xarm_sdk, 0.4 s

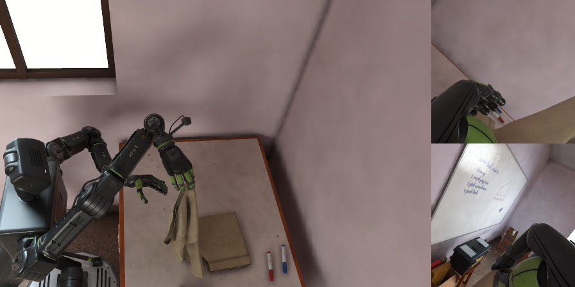R 555 -97 638, 31 -42 -86, 29 -82 50, 0, tips 15 39 125, 22 51 126, 9 52 127, -12 47 122, -28 49 110. L 456 68 312, 47 -88 -7, -88 -48 0, 78, tips 15 0 124, 21 -93 125, 4 -93 125, -13 -94 122, -28 -95 107. Base. Camera 399 -751 1673, 20 61 -77, 98 -16 13
right.set_servo_cartesian([554.6, -97.0, 638.0, 149.7, -7.6, 23.9])
right.set_gripper_position(0)
right.move_thumb(15.3, 39.0, 124.6)
right.move_index(21.8, 50.5, 125.8)
right.move_middle(8.8, 52.0, 126.7)
right.move_ring(-12.3, 46.6, 121.9)
right.move_little(-27.9, 48.7, 109.5)
left.set_servo_cartesian([455.6, 67.8, 311.9, 178.3, -86.0, -59.9])
left.set_gripper_position(689)
left.move_thumb(15.1, -0.3, 124.2)
left.move_index(21.0, -93.2, 125.5)
left.move_middle(3.7, -93.0, 125.2)
left.move_ring(-12.8, -94.0, 122.0)
left.move_little(-27.9, -94.9, 107.1)
base.move(0.0, 0.0, 0.0)

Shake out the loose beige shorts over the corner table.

right.set_servo_cartesian([554.4, -96.9, 638.6, 149.6, -7.7, 23.9])
right.move_thumb(20.6, 78.7, 102.4)
right.move_index(18.8, 27.3, 113.8)
right.move_middle(4.6, 37.3, 119.0)
right.move_ring(-12.4, 46.5, 121.9)
right.move_little(-27.8, 48.6, 109.5)
left.set_servo_cartesian([444.6, 12.9, 304.4, 157.2, -89.0, -32.4])
left.set_gripper_position(694)
left.move_thumb(15.2, 0.1, 124.2)
left.move_index(21.0, -93.4, 125.5)
left.move_middle(3.7, -93.2, 125.2)
left.move_ring(-12.7, -94.2, 122.0)
left.move_little(-27.8, -95.1, 107.5)
base.move(0.0, -0.1, 0.0)
